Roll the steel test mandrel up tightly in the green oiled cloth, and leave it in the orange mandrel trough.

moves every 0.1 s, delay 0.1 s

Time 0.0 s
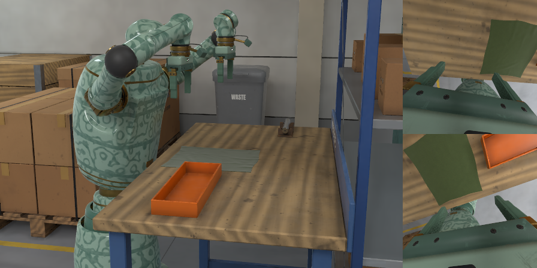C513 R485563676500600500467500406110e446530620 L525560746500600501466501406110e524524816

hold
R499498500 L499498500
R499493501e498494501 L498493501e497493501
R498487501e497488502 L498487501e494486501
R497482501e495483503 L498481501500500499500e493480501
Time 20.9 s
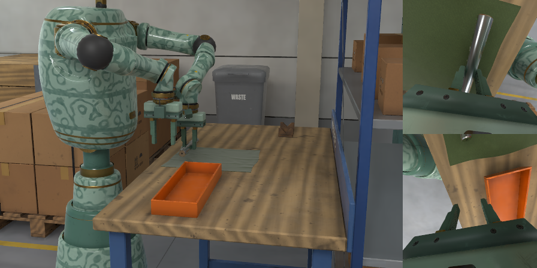C513 R474595642500600500598500478050e435521584 L491617696500600500402500522024e505531760

L499512500
L499508500
L499503500
hold
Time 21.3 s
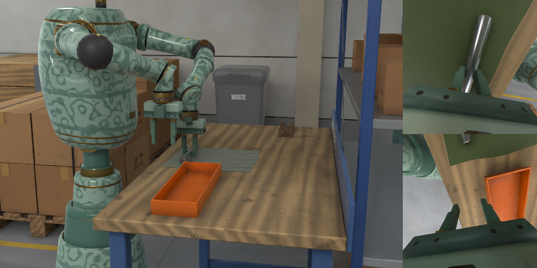C513 R474595642500600500598500478050e435521584 L491620696500600500402500522024e505533760

hold
L499500501
L499500501500500500520
L499499501
hold
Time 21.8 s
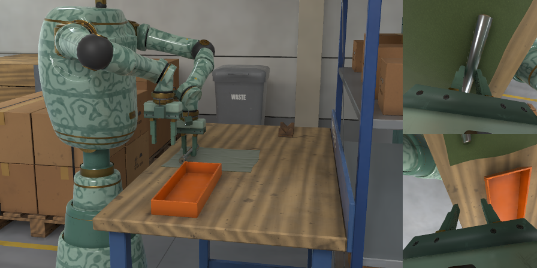C513 R474595642500600500598500478050e435521584 L491620696500600500402500522039e505533760

hold
L500499500
hold
L500496500
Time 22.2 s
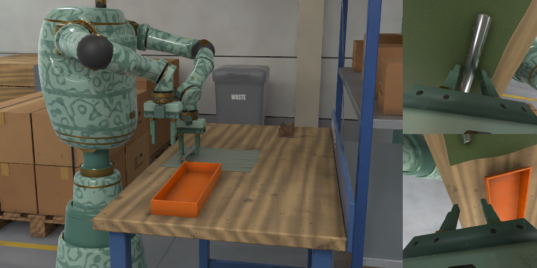C513 R474595642500600500598500478050e435521584 L491620696500600500402500522044e505533760

L499487500
R500500502500500500495 L499478503500500500496
R499506512 L496478515
R499512524500500500492 L493484529500500501493
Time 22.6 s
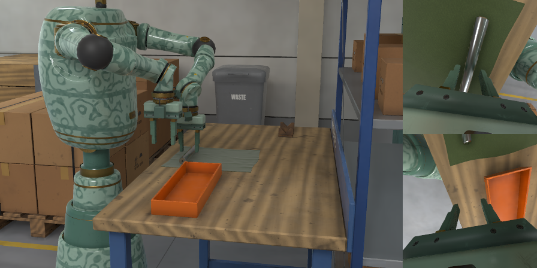C513 R474596643500600500598500478045e437521585 L491614697501600500402501522040e506528763

R499518535 L492491540
R499521542500500499493 L491496545500500500495
R498523545 L490499546
R498522543500500500496 L490499544501500500497
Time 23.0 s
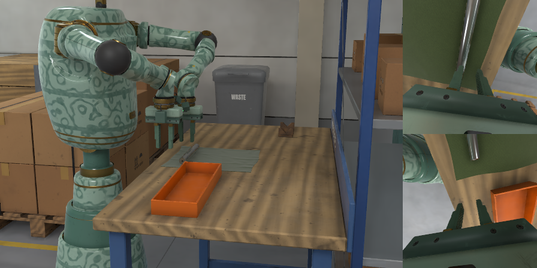C513 R473604658500600500598500478030e451528595 L488610714500600499402501522029e507525779

R498518535 L492499536
R498513526 L494500526
R499507514 L496500513
hold
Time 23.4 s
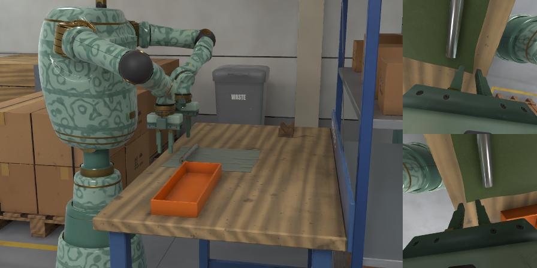C513 R473611672499600499598500478026e460534604 L485610727500600500402500522026e506524790

hold
hold
hold
R500499500500500499500
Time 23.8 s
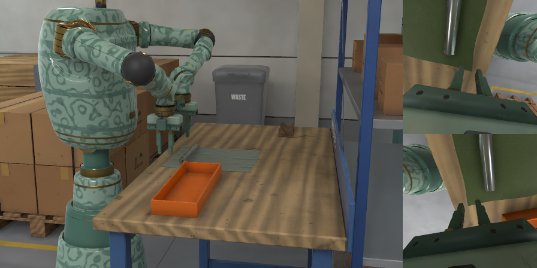C513 R473611672500600500598500478026e460534604 L484610728500600500402500522026e506524790

R500505501 L500506500
R501516504500499500500 L501517499
R502520505 L501523498
R501517503 L500520499
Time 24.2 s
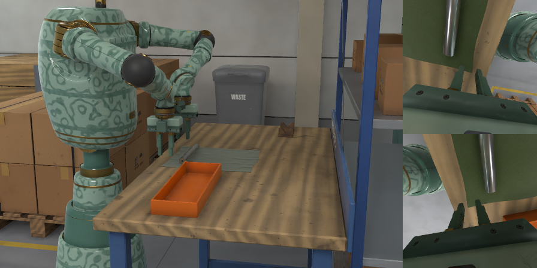C513 R473616673500600500598500479026e460537606 L485615727500600500402500522026e505528788

R500512501 L500515500
R499510500 L500511500
R499507500 L499508500500499500500
R500504500
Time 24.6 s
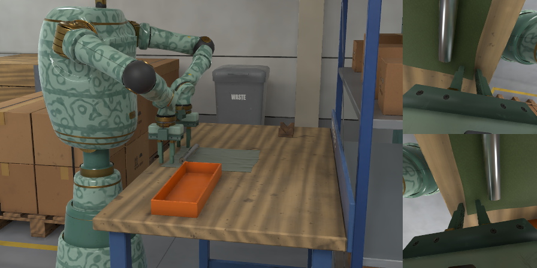C513 R473621674500600500598500479026e460540607 L485621727500600500402500522026e505532788

R500502500
hold
hold
R501502500500500500493 L500503500500500501493
R502501500 L502502500
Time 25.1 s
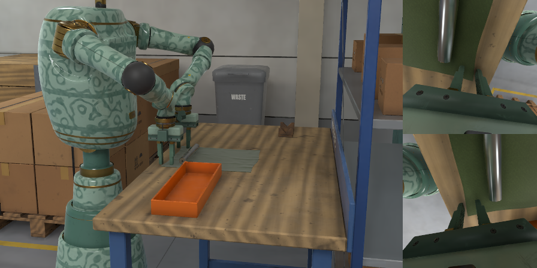C513 R473621674501600500598499479026e460540607 L485621727501600500402501521026e505532788

R502501499500500501493 L502502500500500501490
R503501499 L503502500500500500490
R503502499500500500493 L502502500500500500497
R504502499500500500494 L503502500
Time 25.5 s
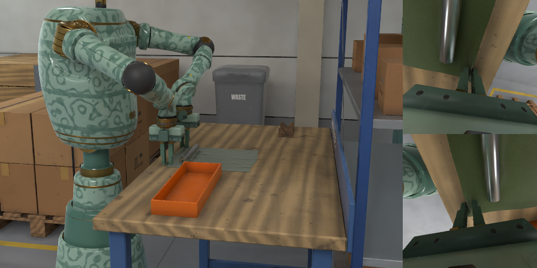C513 R475621674501600500598499479003e460540607 L486621727501600500402501521004e505532788

R503502499500500501495 L503501500
R504501498 L504502500500500500495
L504502500
R501502499
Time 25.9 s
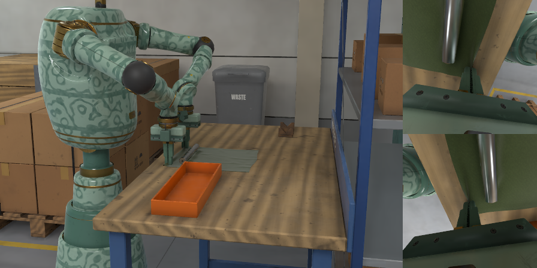C513 R476621673500600500598500479002e460540607 L487621726500600500402500521002e505531788

hold
hold
R503496498 L504496500
R506491497 L507490499
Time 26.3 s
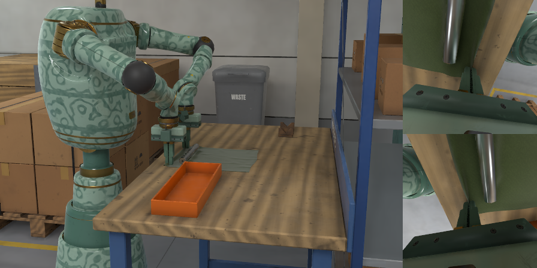C513 R476620673500600500598500479002e460540607 L488621726500600500402500521002e505531788

R507487497 L508486499
R507486497 L507486499
R508486497 L508487499
R509488497 L509489499
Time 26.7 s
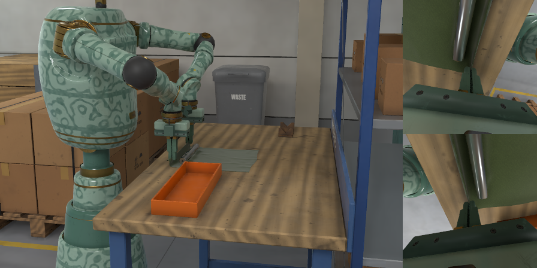C513 R480615672500600500598500479002e461536606 L491615726500600500402500521002e505527789

R510492497 L511492499
R510496497 L511495499
R511498497 L511498498
R511500496 L511499498
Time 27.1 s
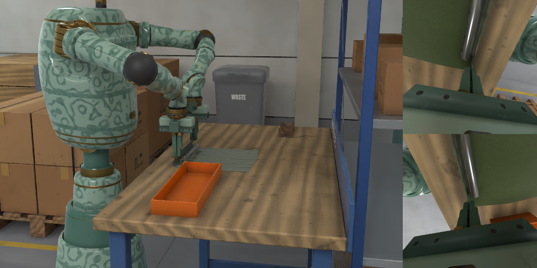C513 R484613671500600500598500479002e461534606 L496613725500600500402500521002e506525789

R511501496 L511500498
R511501497 L511501499
R511500497 L511501499
R510500497499500500518 L511501499500500500517
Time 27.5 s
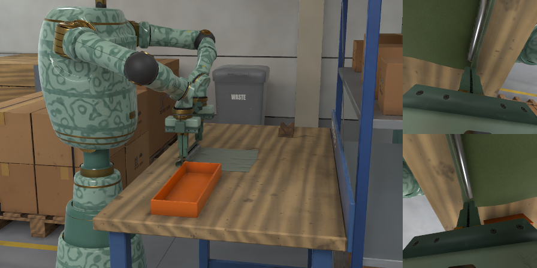C513 R489613670500600501598500479002e462534607 L501613724500600499402500521002e506525789

R508500497 L508500499
R505500498 L505500499
R503500499 L503500499
R503500500 L503500499
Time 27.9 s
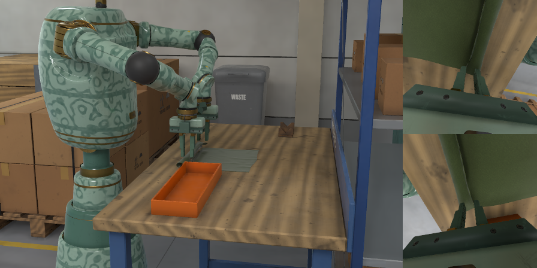C513 R492613669500600500598500479020e462533607 L504613723500600500402500521019e506525788

R503499500 L503499499
R504497500500500498505 L503496499500500499505
R507489499499500493500 L506489498499500493500
R510482499497500487508 L510483496497500487508
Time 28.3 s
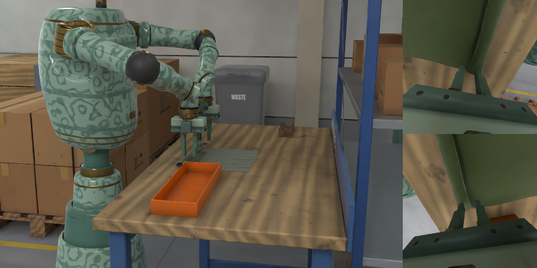C513 R494611669504600499598496479025e462532607 L506611723504600499402504521024e506523788

R510484501496500483500 L510484495496500483500
R509489503496500481508 L507488495496500482509
R508492504496500481500 L505491493496500482500
R507492504496500482509 L504493493496500482508
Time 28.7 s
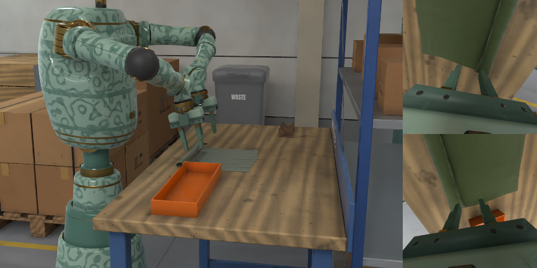C513 R498606669530595493593469480041e463531606 L509606720529595493407530520041e506521788

R507493505496500482500 L504493493497500481500
R506493505496500482508 L504492493496500481508
R506492506496499482500 L504492492496500482500
R506492506496499481508 L503492492496500482509
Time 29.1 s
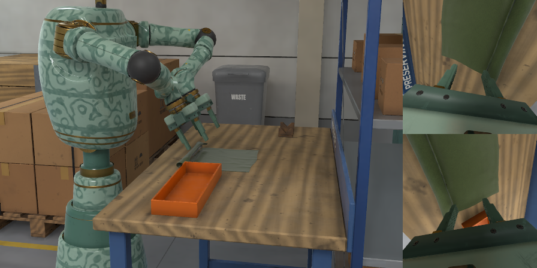C513 R501603671554584488582445483058e464534609 L511603717553584488418555518057e507524784

R505492506496500481500 L503493493496500481500e501510484
R504492505496500482508 L503493493496500481508
R503492505496500482500 L503493493496500482500
R501493505496500481510e501518512 L504493493496500482510
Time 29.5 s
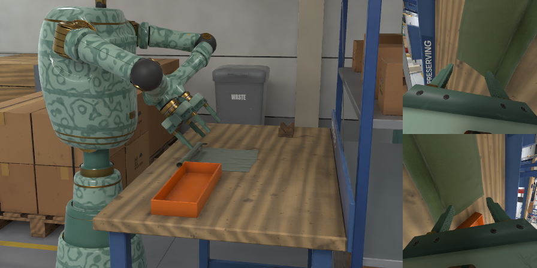C513 R503600674574565484564424486074e465541613 L513600714574565483436576514074e506529777

R499494505496500481500 L504494493497500481500
R496494506496500482509 L505495493497500481509
R493495506496500482500 L505495493496500482500
R490496506495500482510 L505496493496500482509
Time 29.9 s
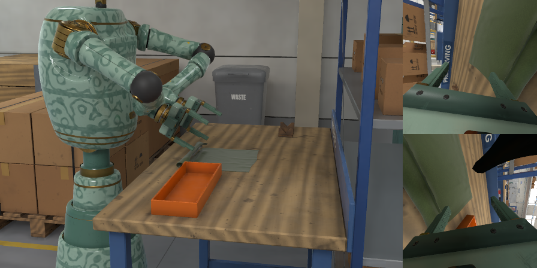C513 R502597676589542481541409491093e463551618 L515597711588542481458591509093e504539773

R489497506495500481500 L504497493496500481500e489531499
R489497506496500482507e482531508 L504497494496500481508e487532502
R489497505496500483500e480529505 L504497495497500483500e487529503
R490498504497500485500e482524504 L503497495497501486500e489523502
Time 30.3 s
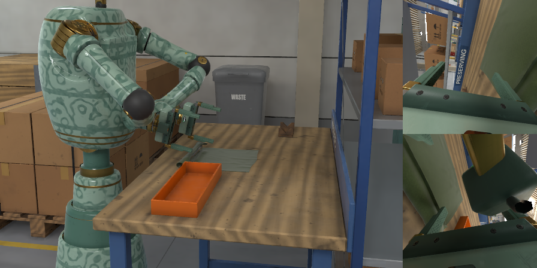C513 R497596678596517478516401496110e455564622 L517596708596517479484599503110e499552773

R493503502498500491500e488515503 L501498497498501491500
R497508501e493508502
R500509500e495504501
R500507500e496503500 L500500500
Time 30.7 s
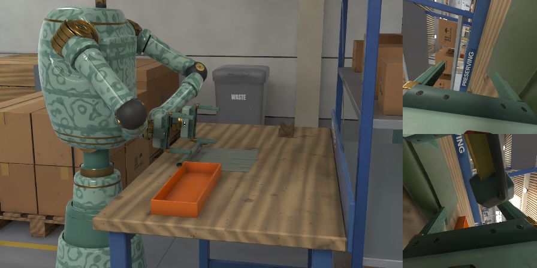C513 R496598679597508478508400498110e451569623 L517596707597508478492600502110e497555773

Re498502499
hold
R500503500
hold
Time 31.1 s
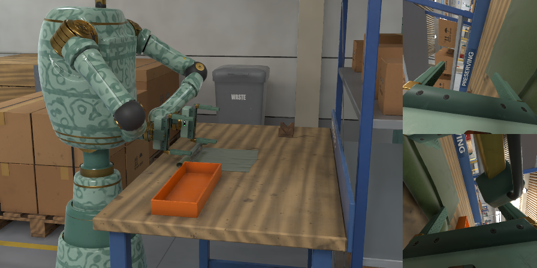C513 R496599679597508478508400498109e451570623 L517596707597509478492600502110e497555773

hold
hold
hold
R508503498
R517504496e505494497 Le498504503
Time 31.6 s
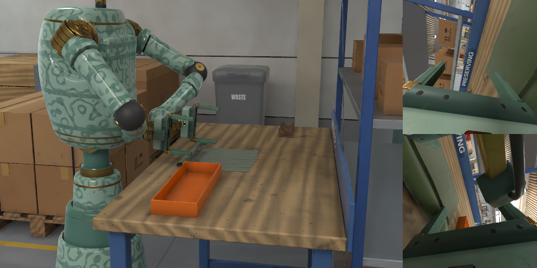C513 R497599678597508478507400498109e451569623 L517596707597509478492600502110e497555773

R525505494
R530505493
R533506492 Le498503503
R534506492
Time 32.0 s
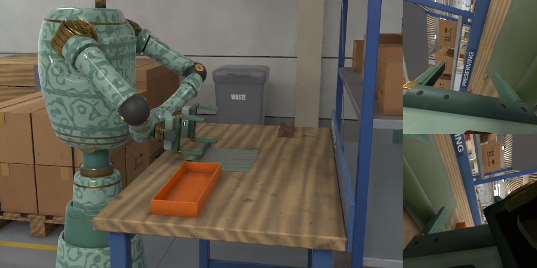C513 R509598676597507478507400498108e456564622 L517596707597509478491600502110e497557774

R533506492
R532505492e515483504 L500501500
R529505492e513485505 L501504500
R523505493e509490504 L501507500
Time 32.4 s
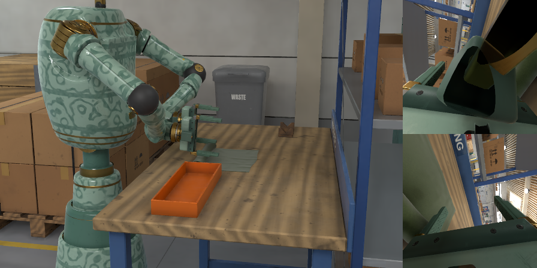C513 R522599673597509478509400498108e462556623 L517596707597509478492600502110e496557775

R512504496 L500508500
L499507500
L499505500
L500504500
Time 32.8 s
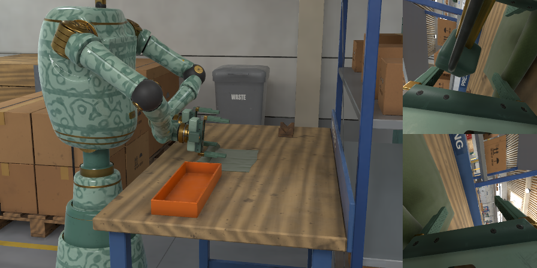C513 R525599672597509478509400498109e464555624 L517598707597508478492600501108e496558774

hold
hold
R507495498 L508505498
R512488496 L516505496
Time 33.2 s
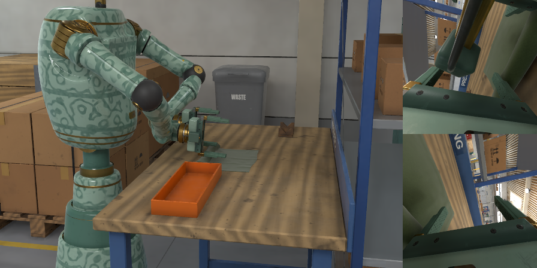C513 R526599672597509478509400498110e464554623 L518598707597508478493600502108e496558774

R504489498 L523505495
R491496502 L527506494e508484489
R483499504 L529506494e508484487
R482500504 L530506494e505489491
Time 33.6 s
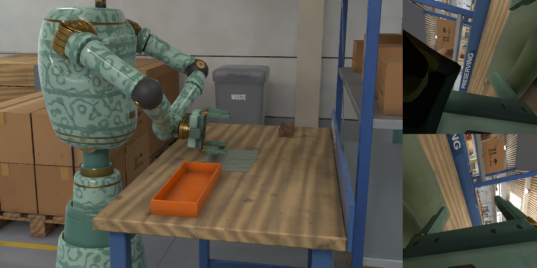C513 R524596672597509478509400498110e463554622 L529598704597508478493600502107e500551770

R483500503 L530507494e503495495
R487501503 L530507495e501498497
R503507500 L529506495e500500497
R520513496 L530503495
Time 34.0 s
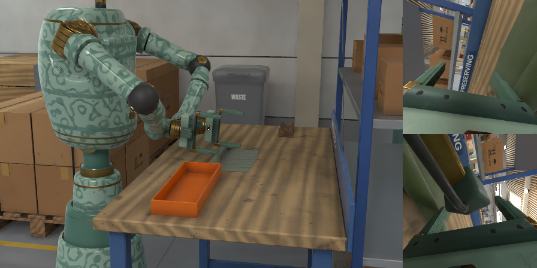C513 R519596673597509478509400498110e461557621 L540599702597509478491600502108e501549769

R529511494e512489509 L530496495
R530505493e513485508 L527488495e503493500
R529506493 L510488498e501499506
R530507492 L492496502
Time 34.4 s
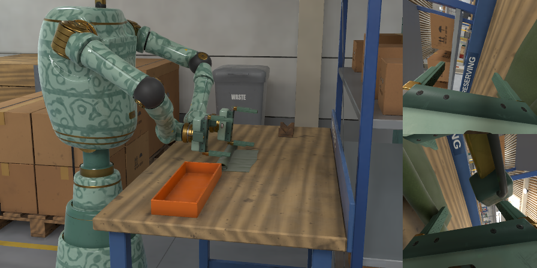C513 R532598671597507478507400498107e466552625 L551596700597509478491600502110e502546768

R531508492 L483500504
R530508492 L482500504
R528507492e508492511 L481500504500499500500
R528506493e508494512 L484501503
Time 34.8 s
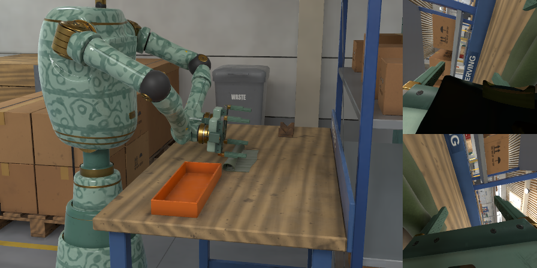C513 R545598668597508478508400498108e470547629 L543596702597509478491600502110e501549772

R529506493e503501509 L502507499
R529504492e502503508 L521513495
R529497492 L529509493
R527490493499500500496 L529507494
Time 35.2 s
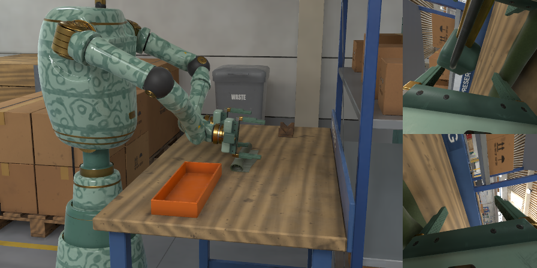C513 R557598665597510478509400497110e472546632 L548598700597507479493600501108e501549769

R516491495501499505500 L530506494e502492486
R503496498503499510494 L530507495e501495487
R495499500504498514500 L530507495e498501490
R494500501505498515494 L529507495e496506492
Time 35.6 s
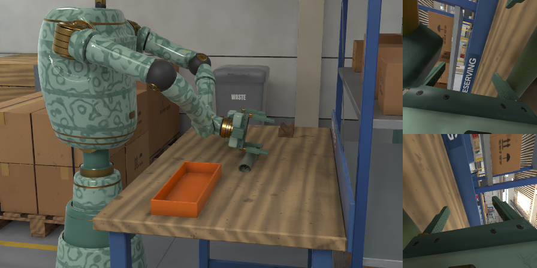C513 R560596664596519480519402495099e473541631 L560598698597508479492600501107e501546765

R494499501506499516500 L530507495e496506489
R494500501505499516494 L530507495e496504485
R494500501505498516500 L526507496
R493500501505498516494 L519504497
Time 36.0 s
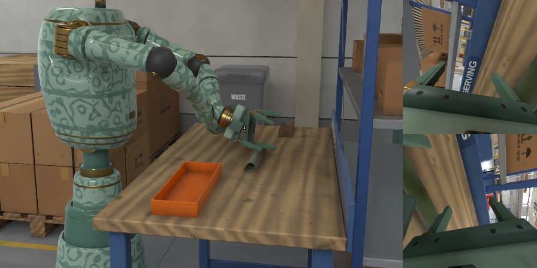C513 R557595665588545486544411488087e474529624 L573599695597509479491600501108e500547759

R492498501505499516500 L509493499
R492498502505499517494e501475497 L501482504
R492499503506498517500e501475499 L494479517
R492500503506498516494 L487484529
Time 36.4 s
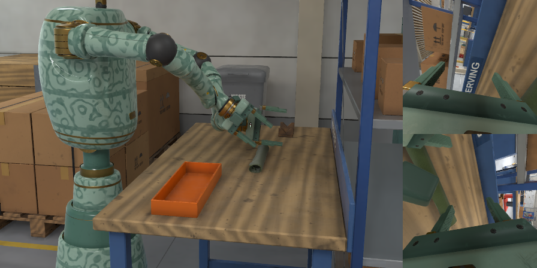C513 R553595666575566492564425483075e474519622 L575593697597509479491600502110e502543763

R493501504505499516500e501487502 L483488539
R494502507505499516495e501495502 L481491544
R497504511505498516500e504498508 L481492547
R500506515505498516495 L480493547
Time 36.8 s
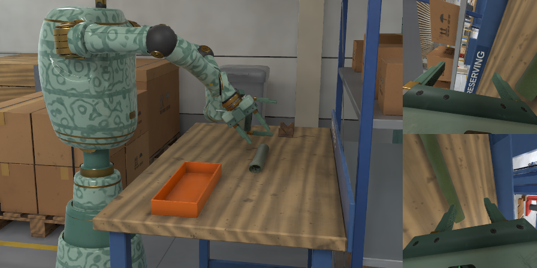C513 R551596669558582499580443480064e475516624 L567589715597509479491600502110e504539783

R502507518505499516500 L480492546
R502509519505499516495 L481493545
R502509519505498516500 L485495536
R502509519505498515496 L489496526
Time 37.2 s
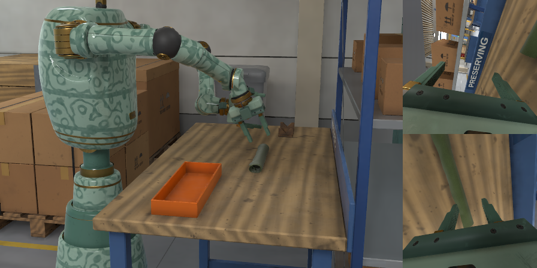C513 R553599677537593507591465478054e478520633 L560587733597509479491600502110e500536801

R501508518505498514500 L494498514
R501506516504499512500 L497499505
R500503509502499508500
R499501503501500503500
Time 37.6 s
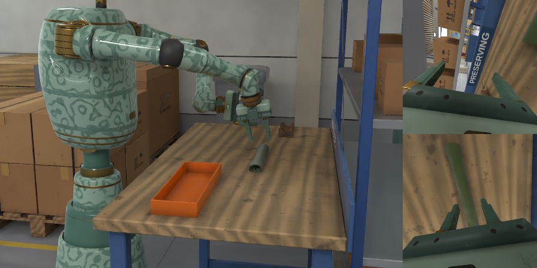C513 R553602683521597513596482479050e480527644 L558586736597509479491600502110e499535804

hold
R500500499
L500500500
hold
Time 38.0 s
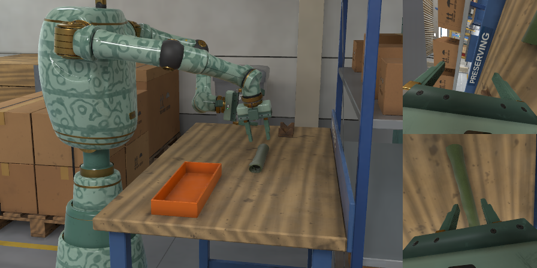C513 R553602683520597513596483479050e480527644 L558586736597509479491600502110e499535804

R499502500500500500503
R500514503500498500500
R501527506500497500500
R501532505
